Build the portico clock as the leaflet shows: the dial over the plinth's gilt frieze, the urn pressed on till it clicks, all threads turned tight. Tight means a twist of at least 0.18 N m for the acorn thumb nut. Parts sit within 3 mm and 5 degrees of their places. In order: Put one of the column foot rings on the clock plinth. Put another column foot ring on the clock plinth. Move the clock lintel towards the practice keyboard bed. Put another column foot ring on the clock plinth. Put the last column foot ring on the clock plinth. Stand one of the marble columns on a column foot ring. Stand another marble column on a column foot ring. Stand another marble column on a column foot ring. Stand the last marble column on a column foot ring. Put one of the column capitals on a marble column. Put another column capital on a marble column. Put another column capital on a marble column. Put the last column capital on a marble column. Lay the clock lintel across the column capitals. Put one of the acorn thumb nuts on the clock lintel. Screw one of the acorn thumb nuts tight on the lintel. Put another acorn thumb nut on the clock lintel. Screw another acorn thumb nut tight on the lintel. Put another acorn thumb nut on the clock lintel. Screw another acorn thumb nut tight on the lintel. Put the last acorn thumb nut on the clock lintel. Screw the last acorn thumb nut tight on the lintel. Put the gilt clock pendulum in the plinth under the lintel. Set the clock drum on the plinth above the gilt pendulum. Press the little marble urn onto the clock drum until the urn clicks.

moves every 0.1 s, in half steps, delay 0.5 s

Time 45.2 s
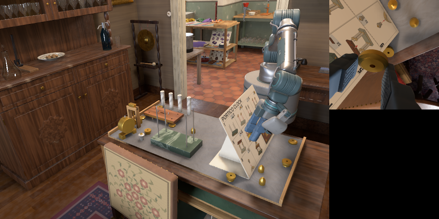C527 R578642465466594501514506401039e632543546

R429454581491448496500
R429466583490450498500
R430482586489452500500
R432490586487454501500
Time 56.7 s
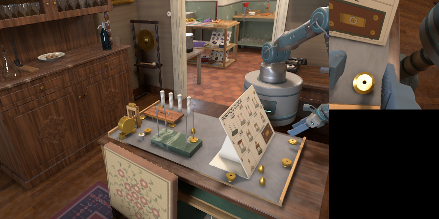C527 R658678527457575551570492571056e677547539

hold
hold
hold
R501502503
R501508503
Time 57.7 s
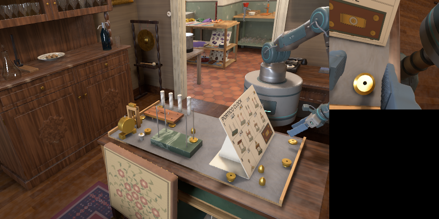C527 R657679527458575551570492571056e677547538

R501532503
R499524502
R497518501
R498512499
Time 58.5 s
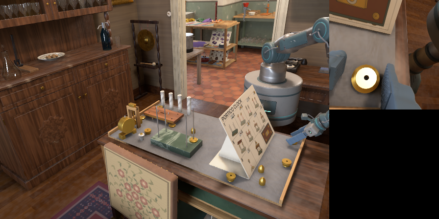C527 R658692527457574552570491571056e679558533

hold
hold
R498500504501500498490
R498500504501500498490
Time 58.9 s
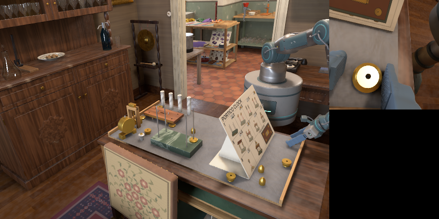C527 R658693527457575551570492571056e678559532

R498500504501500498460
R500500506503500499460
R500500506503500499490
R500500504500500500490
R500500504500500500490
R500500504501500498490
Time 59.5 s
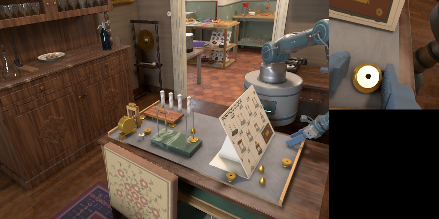C527 R657693526457575551570492571043e678559532

hold
hold
hold
hold
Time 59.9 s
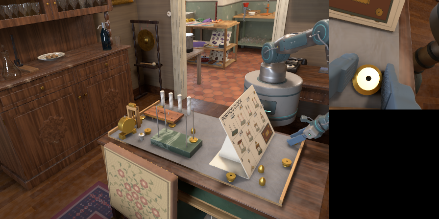C527 R658693527457575551570492571040e678559532

R498496504
R498488506500502500500
R493468506500504500500
R489446506500508500500
R478420506502516501500
R466402510503524503500
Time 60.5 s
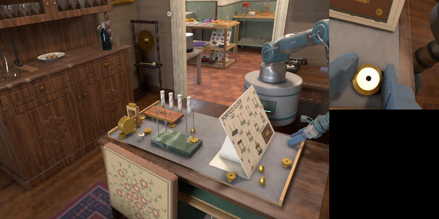C527 R658693527458575551570491571040e678559532

R452390512503534503500
R444386516504542502500
R436386514506546502500
R430388517506548502500
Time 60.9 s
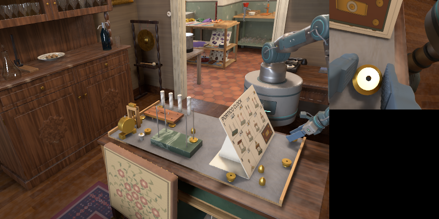C527 R655684527461575554574491566040e674551536

R428392518506552502500
R423396518506554502500
R419400518506556502500
R417404517506560502500
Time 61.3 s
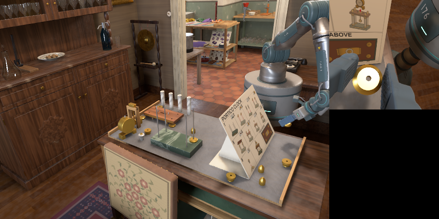C527 R644661530477573564590491543040e660537544

R412410520506564500500
R407416520504566500500
R401424519504568502500
R396432520502572501500
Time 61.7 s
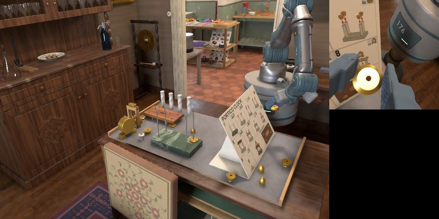C527 R629640533502571570599491506040e644529554

R391446522502576501500
R387458522502578501500
R383468521499580502500
R381476520499580502500
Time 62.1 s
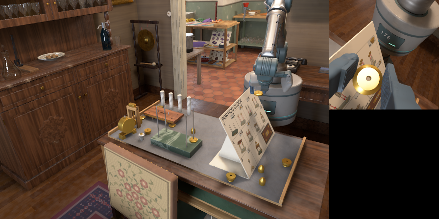C527 R610623536534570563591492460040e628526564

R379484521498582504500
R377492520500582504500
R376496518500584504500
R375502515500584504500
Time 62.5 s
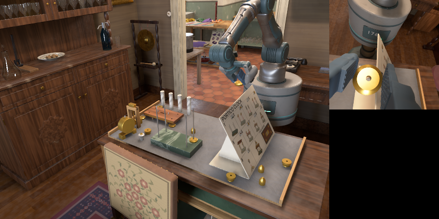C527 R587614539562570536556492418040e610529575

R374510517500584506500
R372516516500584506500
R372522516502584505500
R370530515502584505500
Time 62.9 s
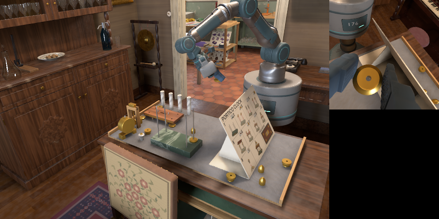C527 R561612543570571495501493400040e595534588

R372538516502582505500
R374540517502582505500
R376544518503578503500
R382546518501572503500
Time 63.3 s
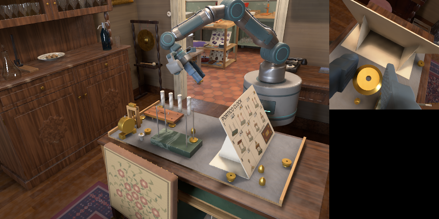C527 R534614547554573458445493417040e586538600

R399546514501560503500
R421538513501548503500
R449528507503532503500
R471516503503520503500
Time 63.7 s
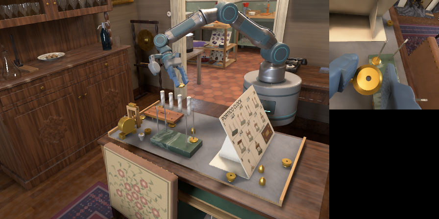C527 R507623551522574437409493460040e581542608

R489508500
hold
hold
hold
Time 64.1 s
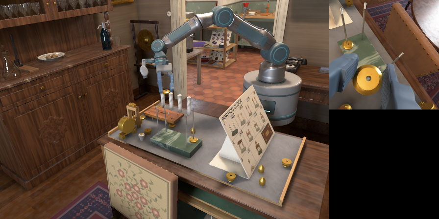C527 R489631554499574433400493493040e577546610

hold
hold
R505496498
R508496497
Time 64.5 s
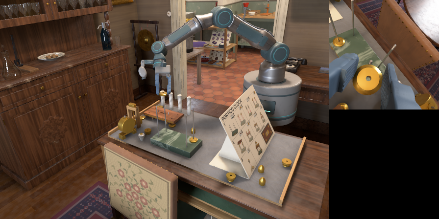C527 R487632554496575434400492497040e577547610

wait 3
R504496495
R504498486
R504500474
R505502467
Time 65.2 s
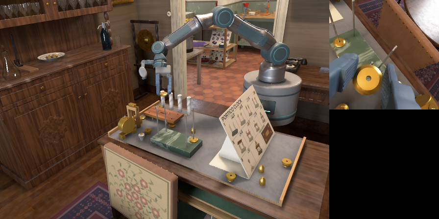C527 R488632554496575434400492497040e577546609

R506506466
R506510470
R505512483
R504514491
R503520497
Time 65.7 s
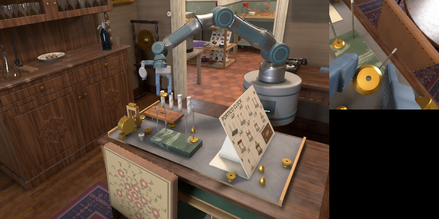C527 R488633550496575434400492497040e577547607

R503530499
R504542502
R504552502
R504558502
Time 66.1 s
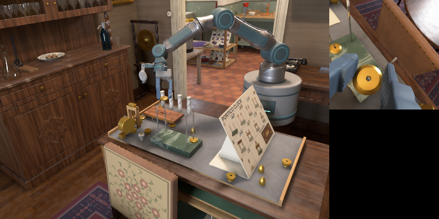C527 R488635545496575434400492497040e577549605

R504564502
R504566500
R504568500
R503568499
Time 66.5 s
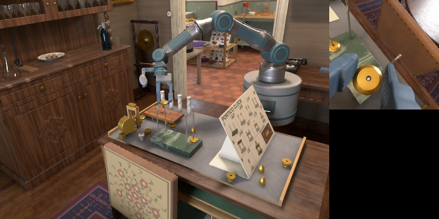C527 R488643544496575434400492497040e574553604

R502568501
R504568502
R504566502
R504560502
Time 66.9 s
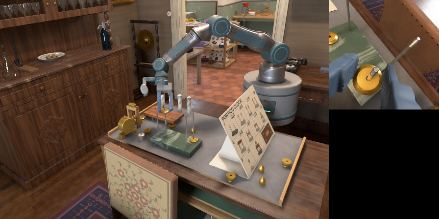C527 R488657544496575434400492497040e571560603

R504552502
R504538502
R504528500
R503514499
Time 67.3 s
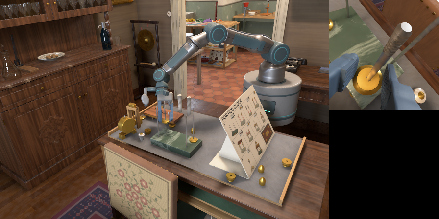C527 R488672544496575434400492497039e567570603

R504506500
hold
R504496502
hold
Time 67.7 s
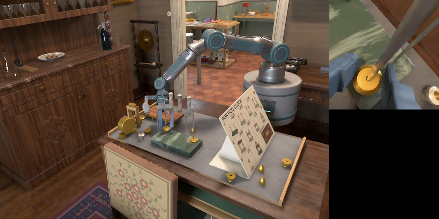C527 R488683544496575434400492497039e565576602

hold
hold
hold
R502496501
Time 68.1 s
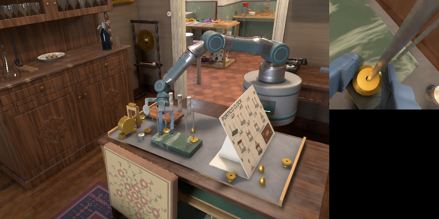C527 R488684544496575434400492497039e565577602

hold
hold
hold
R504496502500500500511
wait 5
R502492501
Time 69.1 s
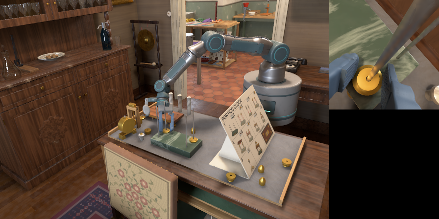C527 R488684544496575434400492497050e565577602

R502486501
R500472504502498501500
R500462511504494502500
R497454527510482506500
R498456542516468513500
R500464558522454520500
R503474571525444523500
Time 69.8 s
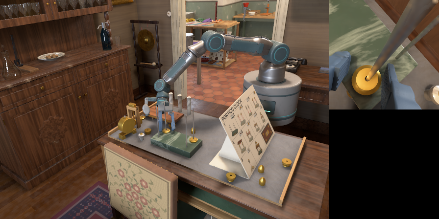C527 R488683545496575434400492497050e565576602

R509482573525434528500
R515488567523430529500
R524490558519428527500
R525490554516426524539
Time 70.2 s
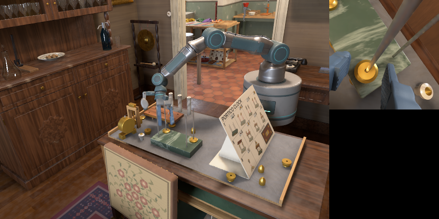C527 R487675551501580440403487480050e566572605

R526488552513424521500
R527492550512424518500
R523492549511422520500
R520490550509422519500
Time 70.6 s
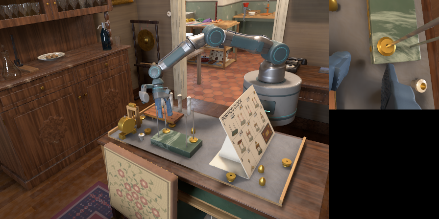C527 R488672565508590457427476436050e567568607

R518490551508420518500
R516492550506420516500
R514492549505418515500
R512492548505420515500
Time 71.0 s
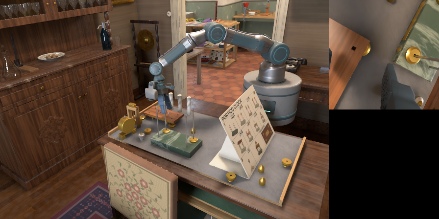C527 R493671576514595471475475406090e568564607

R512492544503428514500
R512494538502438510500
R509496530501454507500
R507496520500470504500
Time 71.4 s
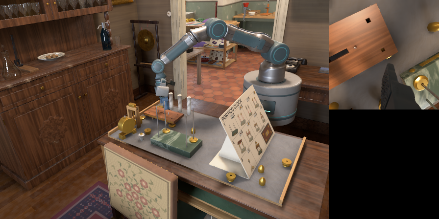C527 R496669586514598484533480408089e570559609

R504498510499484502500
hold
hold
R504496500
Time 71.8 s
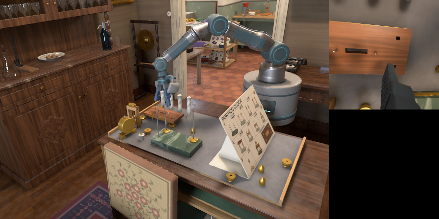C527 R498669594511599492574486434089e572555610

hold
R504502500
R502510501
R502522501
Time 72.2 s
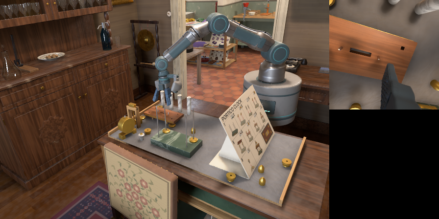C527 R498669596511599492581487443089e572555611

R502530501
R502538501
R502540501
R503540499
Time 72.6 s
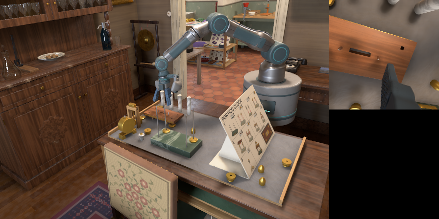C527 R498669596511599492581487442089e572555611

R503536499
R504530502
R502524501
R502516501
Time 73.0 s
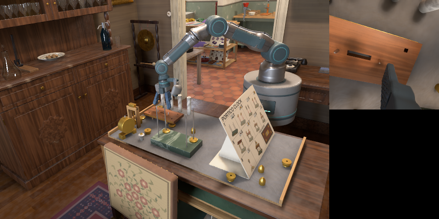C527 R498676596511599492581487442089e569560611

R502510501
R501504503
hold
hold
